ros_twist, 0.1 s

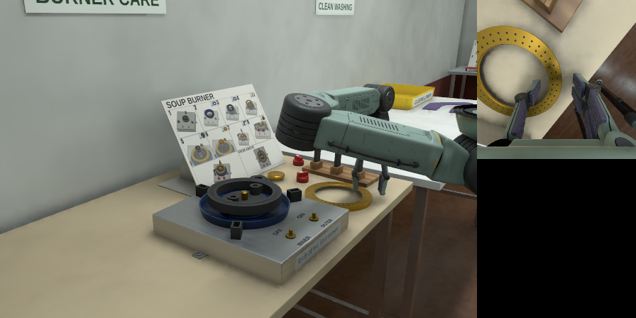R 513 -166 39, 0 0 -100, -86 -52 0, 57. Base. Camera 102 916 479, 60 -74 -31, -78 -63 -1

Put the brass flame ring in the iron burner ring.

twist: {linear: {x: 0.003, y: 0.005, z: -0.039}, angular: {x: 0.00, y: 0.00, z: 0.05}}
gripper: {position: 0.038}
cmd_vel: {linear: {x: 0.000, y: 0.000}, angular: {z: 0.00}}
